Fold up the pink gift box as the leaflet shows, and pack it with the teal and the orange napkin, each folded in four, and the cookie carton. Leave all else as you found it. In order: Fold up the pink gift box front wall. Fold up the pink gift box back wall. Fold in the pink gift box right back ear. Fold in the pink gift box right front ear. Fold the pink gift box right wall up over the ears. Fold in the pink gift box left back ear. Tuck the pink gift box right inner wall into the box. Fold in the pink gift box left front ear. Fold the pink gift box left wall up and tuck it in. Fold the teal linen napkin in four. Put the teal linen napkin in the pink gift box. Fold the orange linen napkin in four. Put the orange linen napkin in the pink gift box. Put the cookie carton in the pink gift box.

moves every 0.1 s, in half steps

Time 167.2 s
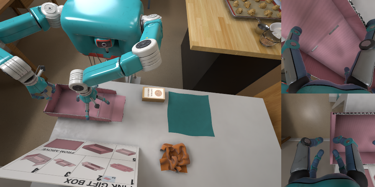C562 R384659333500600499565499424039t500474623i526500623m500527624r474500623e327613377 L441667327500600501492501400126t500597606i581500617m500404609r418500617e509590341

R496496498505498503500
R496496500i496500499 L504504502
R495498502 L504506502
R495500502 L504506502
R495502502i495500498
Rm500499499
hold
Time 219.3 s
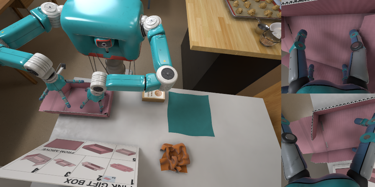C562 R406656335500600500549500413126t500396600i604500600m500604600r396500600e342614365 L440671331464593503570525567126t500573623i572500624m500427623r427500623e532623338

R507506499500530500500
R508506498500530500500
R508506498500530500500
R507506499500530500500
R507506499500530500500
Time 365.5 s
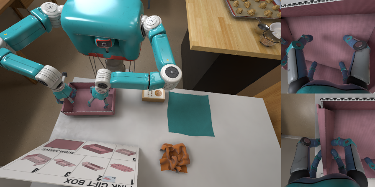C562 R407670332499600499573500432028t500477621i519500619m500518619r477500621e344616364 L446672333467594499565523573100t500557623i557500623m500443623r443500623e536622338

R496512500
Lr499500500
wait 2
R496512500t500506498i493500498m500494498r511500496
R497514501t500504499i496500499m500497499r508500497
R497516501t500502499i498500500m500499500r506500498 Lr499500500
R497518501t500502500i499500501m500501501r505500499
R496520500t500501500i500500501m500502502r504500499
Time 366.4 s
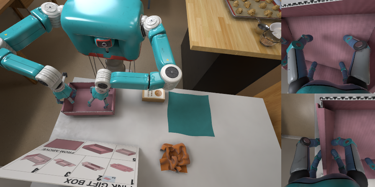C562 R407671332499600499573500432030t500476621i519500619m500519619r476500621e344617364 L446672333467594499565523573100t500557623i557500623m500443623r443500623e536622338

R497520501i501500500
R497516501t500501500m500501501r503500500
R496514503t500501500i499500500r502500500
Rt500499500
Ri499500501
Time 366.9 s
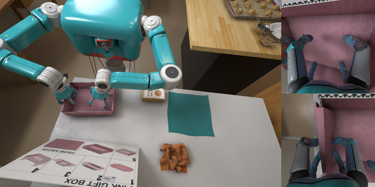C562 R407673332499600499573500432035t500475621i523500621m500523621r476500621e344618364 L446672333467594499565523573100t500557623i557500623m500443623r443500623e536622338

Rm500499500
hold
Rt500501500m500499500r502500500
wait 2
R496502500502500501500t500506498i490500496m500491496r510500496
R496498500501500498500t500514494i479500490m500480490r522500490
R493498501502500496500t500519491i473500485m500474485r527500485 Lr499500501
Rt500517491i473500484m500474485
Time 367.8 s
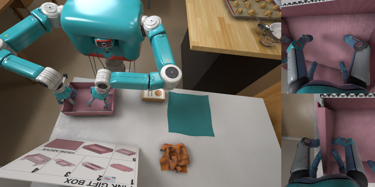C562 R407673332501600500573500432026t500480620i519500620m500519619r480500620e343618365 L446672333467594499565523573100t500557623i557500623m500443623r443500623e536622338

R496496500499500497500t500513493i478500487m500479488
R500494500498500495500t500506497i491500495m500492496r515500491
R500494500500498496500t500508496i488500493m500489494r518500489
R498494499500498496500
R498494499500500496500t500508495
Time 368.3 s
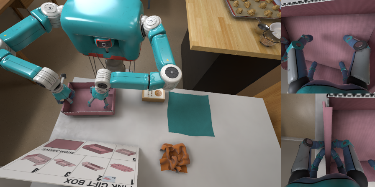C562 R406673332504600500573497432013t500485618i511500616m500511616r484500619e341619366 L446672333467594499564523573100t500557623i557500623m500443623r443500623e536622338

R497494501500500496500
R496494500i487500492m500488493
R496494500500498496500
R494494499 Lt500500501
R494494499500500496500
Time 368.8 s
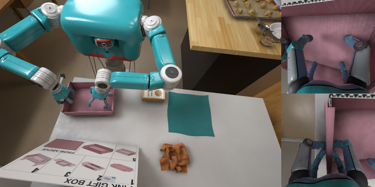C562 R406673332508600500573494432013t500485618i511500617m500511616r484500619e339619367 L446672333467594499564523573100t500557623i557500623m500443623r443500623e536622338

hold
Ri487500491
hold
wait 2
R497496501500500504500
R497498501501500507500
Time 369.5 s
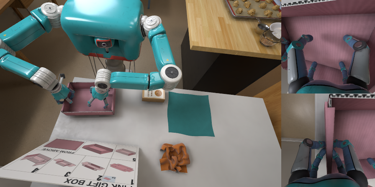C562 R406673332508600500573495432013t500485618i511500617m500511616r484500619e339620367 L446672333467594499564523573100t500557623i557500623m500443623r443500623e536622338

R498500499501500507500 Lr499500500
R498502499501500507500 Lt500501500
R497502501500500509500
R497504501500500509500
R498506499500500509500
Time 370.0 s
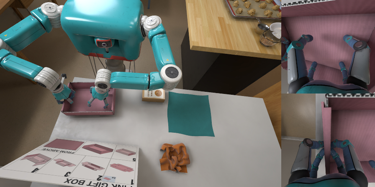C562 R406673332502600500573498432013t500485618i511500616m500511616r484500619e341619366 L446672333467594499564523573100t500557623i557500623m500443623r443500623e536622338

R497506501501500507500
R497508501501500507500 L502516501
R497508501502500508500
hold
R497508501501500503500
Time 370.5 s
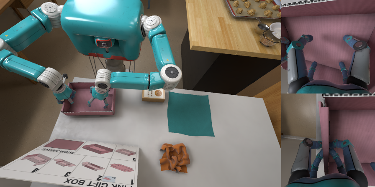C562 R406673332497600500573502432013t500485618i511500616m500511616r484500618e344618364 L446672333467594499564523573100t500557623i557500623m500443623r443500623e536622338

hold
hold
hold
R497512501
R497516501
R497520501
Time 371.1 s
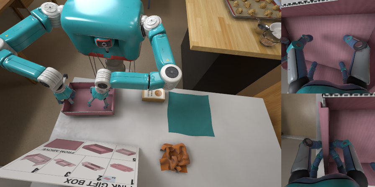C562 R406674332497600499573502432013t500485618i511500616m500511616r484500618e344618364 L446672333467594499565523573100t500557623i557500623m500443623r443500623e536622338

R497522501 Lr499500500
R497524501
hold
hold
R497524501
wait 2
Lt500502500
R497526501504498502500
hold
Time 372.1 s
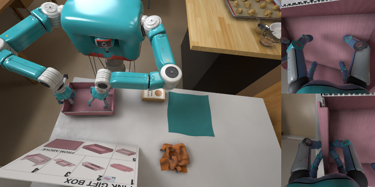C562 R406674332496600499573502431013t500485617i511500616m500511616r484500618e344618364 L446672333467594499565523573100t500556623i557500623m500443623r443500623e536622338

hold
R497524501t500506497i490500495m500491495r516500492
R497522501503498504500t500505498i491500496m500492496r514500493
R497522501503498506500t500504499i493500497m500493497r513500494
R497522501502500508500m500494498r512500494
R497522501501500507500t500503499i494500498m500495498 Lr500500501
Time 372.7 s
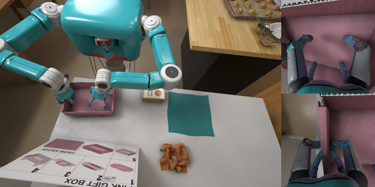C562 R406674332493600499573505431013t500484618i511500616m500511616r484500618e345618363 L446672333467594499565523573100t500556623i557500623m500443623r443500623e536622338

R497522501501498507500r511500495 Lt500502501
R497522501503498506500i495500498
R497522501503500506500
R497520501502500505500m500496498r510500495
Rt500503499r510500496
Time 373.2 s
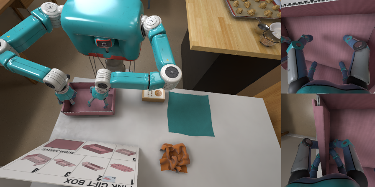C562 R406675332488599499573508432014t500484618i511500616m500512616r485500617e347618362 L446672333467594499565523573100t500556623i557500623m500443623r443500623e536622338

R496520503r509500496
hold
R496522503
hold
hold
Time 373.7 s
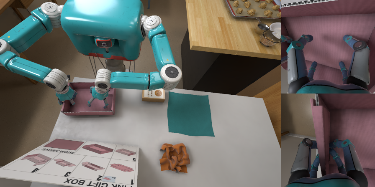C562 R406676332488599498573508432014t500484618i512500616m500512616r485500617e347618362 L446672333467594499565523573100t500557624i557500623m500443623r443500623e536622338

Lt500503500
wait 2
R497514501 L502510501r499500500
R497510501 L502504501
R500506500 L502498501t500503499
R500504500 L502490501
L501484503r500500499
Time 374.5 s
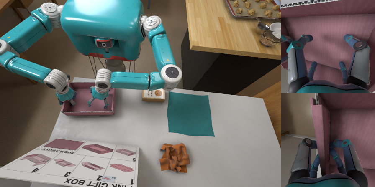C562 R406676332488599499573509432014t500484618i512500616m500512616r485500617e347618362 L446671333466594499564523573102t500559623i557500623m500443623r443500623e537621338

R500504500 L499480502t500499500
L496472500499500493500t500498500
L492460498500498484500
L488456501501500482500t500498500
Rm500495498 L490460501501502482500r500500501
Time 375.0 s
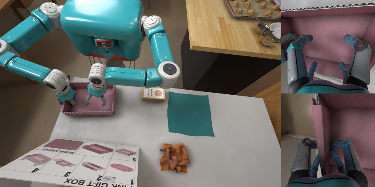C562 R406676332488599499573508432015t500484618i512500617m500512616r485500617e348618362 L445663333475597499566518573101t500557623i557500623m500443623r443500623e531615337

L493472501499512486500
L493484501499522490500
L493492501499528490500
L493492501497528489500
L493492501496528491500
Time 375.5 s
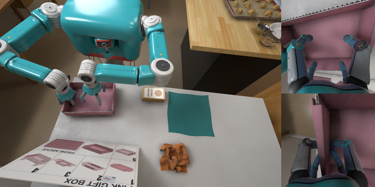C562 R406676332488599499573508432015t500484618i512500617m500512616r485500617e348618362 L443660333485599501579512561100t500557623i557500623m500443623r443500623e523610337

L493492501498528492500
L493492501499528490500
L491492500499528490500
L493492501498528492500
L493492501498528492500
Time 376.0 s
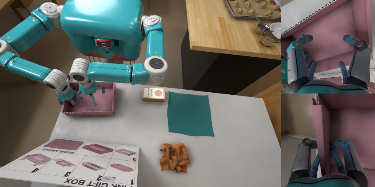C562 R406676332488599499573508432015t500484618i512500617m500512616r485500617e348618362 L441658333494600502594505535100t500557623i557500623m500443623r443500624e517608337

L493490501496528491500
L493490501498528492500
L496494500498516495500
Rr508500497 L500496500499506497500
hold
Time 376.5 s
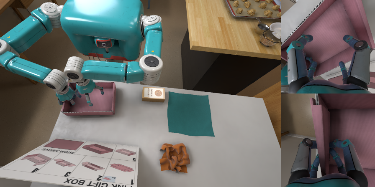C562 R406676332488599499573508432015t500484618i512500617m500512616r485500617e348618362 L440657333500600500598500518100t500557623i557500623m500443623r443500624e513607337

hold
hold
L499498502t500503501i506500500m500498500r494500499
Lt500508502i517500498m500492501r480500496
Lt500511501i529500493m500487500r470500492
Lt500510500i529500489m500487500r470500488
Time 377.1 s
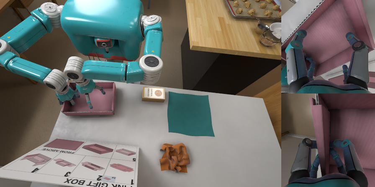C562 R406676332488599499573508432015t500484618i512500617m500512616r485500617e348618362 L440657333500600500599500517119t500566624i578500620m500433624r421500619e513607337

Lt500507499r480500489
Lt500505499i511500492r490500493
Li508500494m500499500r494500496
hold
Lr498500498
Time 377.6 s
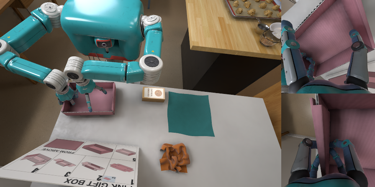C562 R406676332488599499573508432015t500484618i512500617m500512616r485500617e348618362 L440657333500600500599500517126t500572623i596500609m500427623r404500609e513607337

Li501500499r499500499
hold
Lr497500497
Lr497500497
Rt500501500m500496499r507500498
R497504501501500498500t500500501i497500499m500499500r504500499 L498504499
R497502501502500496500t500499501i499500500m500500501r503500500 L496510500r498500498
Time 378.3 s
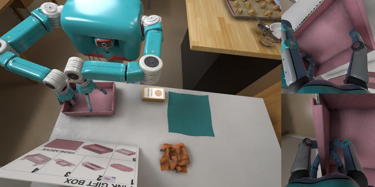C562 R406676332489599499573508432015t500483619i512500617m500512616r485500618e347618362 L440658333500600500599500517126t500572623i596500608m500427623r406500610e513607337

R497500501501500494500t500498501i500499500m500502501r501500500 L495514502
R497500501501500494500i501500500 L496514500
R496498503501500494500t500498500m500502501r500500501 L496514500
R496496503501500494500t500505500i496500500m500496500r506500499 L496514500
R496496503499500493500t500505500m500496500 L497510501
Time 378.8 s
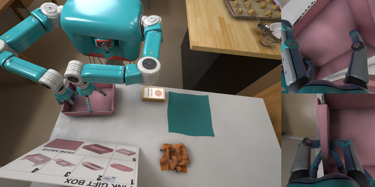C562 R405675332494600500573504432018t500482619i513500617m500514618r485500619e344619364 L439662333500600500599500517126t500572623i596500608m500427623r406500611e511609337

R498494504499500493500i496500500 L499502502
Rt500499501i500500501m500501501r502500500
hold
hold
Rt500503499i497500499m500497499r504500499 L501500503
Ri497500500m500498500 L501502503
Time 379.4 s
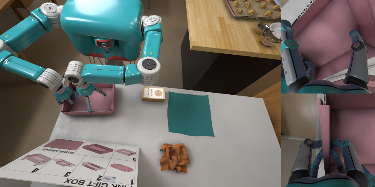C562 R405675332497600500573502432016t500484621i513500619m500513619r485500620e343619365 L439663333500600500599500517126t500572623i596500608m500427623r406500611e511610337

L500504500
Rt500502500m500498500r504500499 L500504500
Ri497500499 L499504502
L501504503
Rm500498499 L502504501
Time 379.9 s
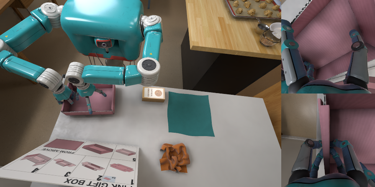C562 R405675332497600500573502432016t500484621i512500620m500513620r485500621e343619365 L439664333500600500599500517126t500572623i597500608m500427623r406500611e511611337

L502506501
Li499500501
Li498500502
Li497500503
Li496500504r497500497
Li496500503
Ri496500497m500497498r506500497 L502504501i495500504
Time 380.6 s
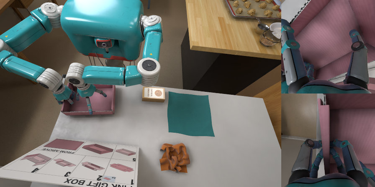C562 R405675332497600500573502432015t500484621i512500620m500513620r485500621e343619365 L439665333500600501599500517126t500572623i598500607m500427623r405500610e511611337

Ri497500498m500498499r505500498 L504508502r497500497
L504508500i495500505r497500496
Ri498500499r504500498 L506508501i494500505
L507510499r500500499
L509510500i494500505
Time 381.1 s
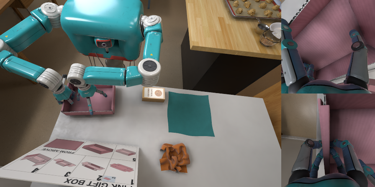C562 R405675332497600500573502432015t500485621i512500620m500513620r486500620e343619365 L439666333499600501599500517126t500572623i600500605m500427623r404500608e512612337

L509508500r500500499
L509508500i494500505r501500499
L510510499r501500499
L512510499i493500506r501500499
L512510499r501500499
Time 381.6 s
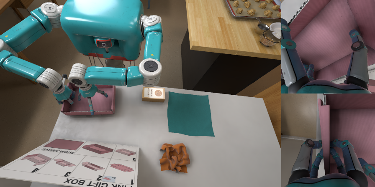C562 R405675332497600500573502432015t500485621i512500620m500513620r486500620e343619365 L440667333499600500599501517126t500572623i600500605m500427623r402500607e513612337

L510510499i492500507r501500499
Rt500502499i496500499m500496499r506500498 L511510497r502500499
Rt500503498i495500498m500495498r507500497 L513510498i491500508r502500499
Rt500504498i493500497m500494497r508500496 L513510498i490500509r501500499
L513510498r501500498
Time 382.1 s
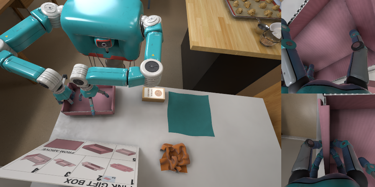C562 R405675332498600500573502432014t500485621i512500620m500513620r486500620e343619365 L442667333499600500599501517126t500572623i601500603m500427623r401500605e514613337

L512510499i488500511r501500498
L512510499i487500512r500500498
L510510499i485500513r501500498
L510510499i482500515r501500498
L513510498i481500516r501500499
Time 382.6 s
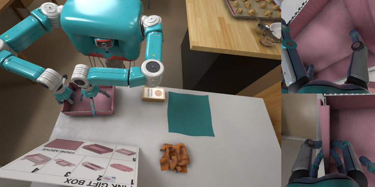C562 R405675332498600500573502432014t500485621i512500620m500512620r486500620e343619365 L443668333499600501599501517126t500572623i601500603m500427623r399500604e516613337

Rr508501496 L513510498r501500499
Rr508501496 L513510498i481500515r501500499
Rr508501496 L513512498i480500515r501500499
Rr508501496 Li480500516r502500499
Rr508501496 Li480500515r502500500
Rr508501496 Lr502500500
Rr508501496 Li479500515r503500500
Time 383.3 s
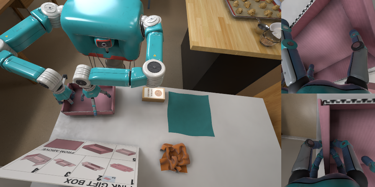C562 R405675332498600500573502432014t500485621i512500620m500512620r486500620e343619365 L444668333499600501599501517126t500572623i599500606m500427623r398500603e517613337

Rr508501496 Li479500515r503500500
R500500500t500510494i485501490m500486491r517501490 Li479500515r503500501
R500506500t500516490i477501483m500478484r525501483 Li479500515r503500501
R499512502t500516490m500477484 Li479500515r503500501
R499514502i476501483r525501483 Li478500515r503500501
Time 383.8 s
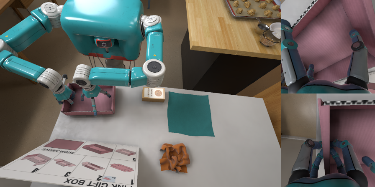C562 R405675332498600499573501432012t500487620i512500619m500512619r486500620e343619365 L444668333499600501599501517126t500572623i597500607m500427623r398500603e517613337

R499518502501500503500i476501483r525501482 Lr503500501
R500518500502500505500i477500483r525500483 Li478500515r503500501
R500520500 Lr504500501
R499520502502500505500 Lr504500502
R499520502502500508500 Lr504500502
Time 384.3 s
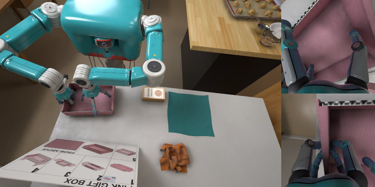C562 R405675332495600498573502431012t500487620i511500619m500512619r486500620e344619364 L444668333499600501599501517126t500572623i597500608m500427623r398500603e517613337

R500520500502500508500 Li478500515r504500502
R499520502503500506500 Lr504500502
R499520502503500506500 Lr504500502
R499520502502500505500 Lr504500502
Lr504500502
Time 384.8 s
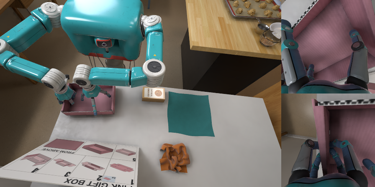C562 R405675332490600499572506431012t500486620i511500619m500512619r486500620e346619363 L444668333499600501599501517126t500572623i597500608m500427623r398500603e517613337

Lr505500502
Lr505500503
Lr505500503
Lr505500503
Lr505500503
Li477500516r505500503
R501500498500500500500t500516490i477500484m500478485 Lr505500503
Rt500513492i481500488m500482488r521500487 Lr505500503
R500498500t500502498i495500497m500495497r507500496 Lr505500503
Rt500490502i511500503m500511503r491500502 Lr505500503
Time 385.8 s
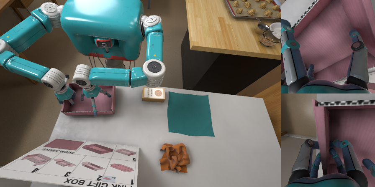C562 R405675332491600498573505431014t500485620i512500619m500512619r486500620e346619363 L444668333499600502599501517126t500572623i597500608m500427623r399500603e517613337

Rt500487503i516500504m500516504r486500503 L507512495r505500503
Rt500485503i519500504m500518504r484500503 Lr505500503
Rt500492502i511500503m500511503r490500503 Lr505500503
Rt500498501i509500502m500507502r496500501 Lr505500503
Rt500501500i507500502m500505502 Lr505500503
Ri507500502m500505502r501500500 Lr505500503
R503500499i507500502m500506502 Li477500515r505500503
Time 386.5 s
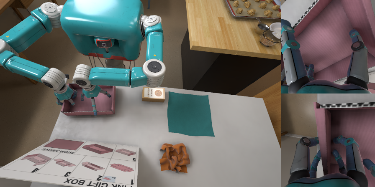C562 R405675332490600498572506431041t500472623i526500622m500527623r472500623e346618363 L444667333499600502599501517126t500572623i597500608m500427623r399500604e517613337

Ri507500502 Lr505500503
R501492498501500498500i507500502 L506510497r505500503
R500480500501500494500m500505501 L505502498r505500503
R500470500502500492500i502500501m500501500 L503496499r505500503
R499466502502498492500i497500499m500497499 L499492502r504500502
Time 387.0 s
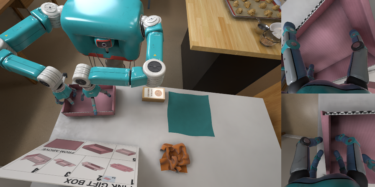C562 R406672332494600499573504432046t500472623i533500624m500531624r472500623e344617364 L444667333500600501599500517126t500572623i592500612m500427623r400500604e517612337

R498464499500500491500i495500499 L499488502r504500501
R498462499500500491500 L499484502i482500510r503500501
R499456502501500494500 L499478502500496500500i486500507r503500500
R499452502 L501470503500490500500i495500503r501500499
R500448504 L502464501500486500500i512500494r499500499
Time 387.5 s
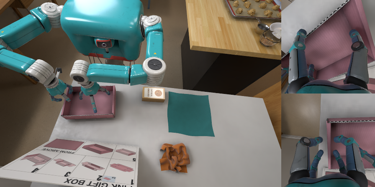C562 R405660332500600500573500432043t500472623i528500624m500528623r472500623e342613365 L444661334500600500598500522126t500572623i574500623m500427623r405500610e517609337

R498446508 L504462502502484501500i517500490
R492446514500496500500 L506464501501484503500i516500489
R489450521500494500500 L508464502501484503500i510500493r498500498
R486452526500492500500 L516466504500480500500i507500494
R483456532500490500500 L525470504500474500500i506500495
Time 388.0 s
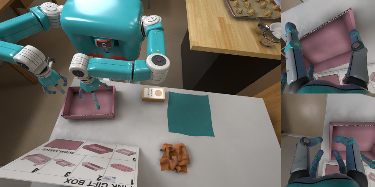C562 R403648336500600500576500435043t500472623i528500624m500528623r472500623e340606368 L446653334499600501593501536126t500572623i591500613m500427623r406500611e519605337

R481456535500490500500 L533474506500468500500i505500495
R481456535500492500500 L539476507498466499500
R486466526502494501500 L540478506499468497500r498500498
L540478506501468498500
L542478507500466500500i501500500
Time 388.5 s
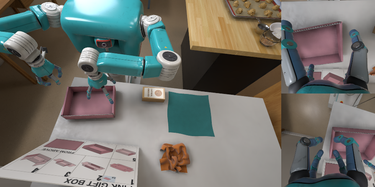C562 R399639343500600500580500440043t500472623i528500624m500528623r472500623e335602371 L457646335499600501576500565126t500572623i596500608m500427623r407500611e529601338

L542476507500466500500r498500498
L542476507500468500500
L542478507498468499500
L542478507498466499500r498500498
L539476507501466498500
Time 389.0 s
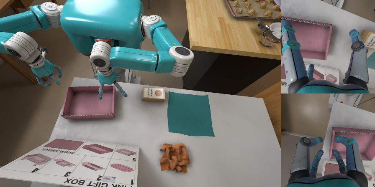C562 R399639343500600500580501440043t500472623i528500624m500528623r472500623e336602371 L468641336500600500552500585126t500572623i596500609m500427623r408500612e540597341

L528482506501476498500r496500496
L514490503500490500500
L504496502
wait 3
R501496503
hold
R500496504
